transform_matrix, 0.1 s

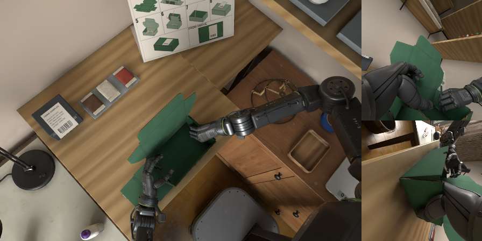R 539 -101 20, 65 -9 -75, 7 100 -6, 5, tips 11 30 103, 17 48 103, 3 49 104, -11 48 102, -22 50 91. L 523 84 89, 1 -99 -12, -87 5 -49, 56, tips 9 -4 104, 18 -72 105, 3 -72 105, -10 -73 102, -20 -54 91. Base. Camera 442 169 943, 17 -26 -95, -72 -69 6
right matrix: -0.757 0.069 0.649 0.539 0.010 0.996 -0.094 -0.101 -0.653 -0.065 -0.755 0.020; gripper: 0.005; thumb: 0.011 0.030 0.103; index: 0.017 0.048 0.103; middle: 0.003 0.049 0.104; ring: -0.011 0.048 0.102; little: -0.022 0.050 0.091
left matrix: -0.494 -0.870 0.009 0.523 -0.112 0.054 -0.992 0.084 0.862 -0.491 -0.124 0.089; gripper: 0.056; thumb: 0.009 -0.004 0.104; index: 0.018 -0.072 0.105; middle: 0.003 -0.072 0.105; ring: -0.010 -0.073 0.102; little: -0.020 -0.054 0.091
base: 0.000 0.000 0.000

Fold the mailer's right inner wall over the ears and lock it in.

right matrix: -0.720 0.060 0.692 0.537 0.003 0.997 -0.083 -0.102 -0.694 -0.058 -0.718 0.003; gripper: 0.000; thumb: 0.014 0.048 0.096; index: 0.017 0.045 0.102; middle: 0.003 0.046 0.103; ring: -0.010 0.047 0.102
left matrix: -0.491 -0.871 0.008 0.524 -0.112 0.054 -0.992 0.084 0.864 -0.488 -0.124 0.087; thumb: 0.008 -0.003 0.104; middle: 0.003 -0.073 0.105; ring: -0.011 -0.073 0.102; little: -0.022 -0.053 0.092
